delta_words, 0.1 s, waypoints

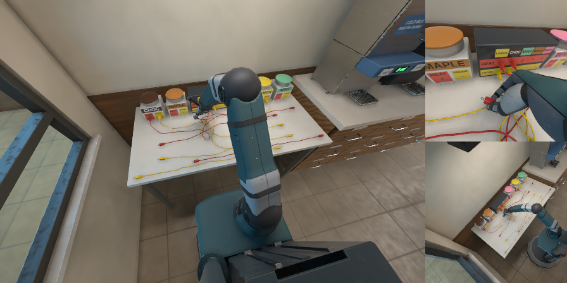R -101 648 648, -51 86 -5, 39 28 88, 1, tips 15 36 125, 16 58 126, 7 45 63. Base. Head -12 55. Camera 733, 0 82 57, 100 0 0

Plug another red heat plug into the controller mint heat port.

R right 40 up 10 away 10 tipnear 6 cw 13 tipleft 3 close 1t503529487i506471486m500500500 E501500
